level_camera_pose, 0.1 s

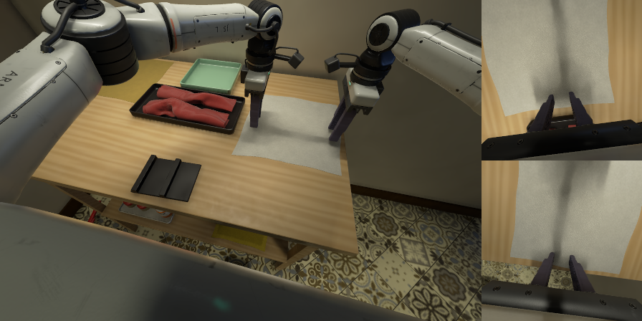R 278 397 392, 0 100 -1, 24 1 97, 38. L 47 398 450, 0 100 -1, -23 -1 -97, 38. Base. Head 14 54. Camera 423, 0 81 58, 100 0 0
R570599348500600499524501597038 L512600362500600499477499403038 B500500500 E500500

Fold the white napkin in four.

R571601351500600500524500597038 L512601366500600500477500403038
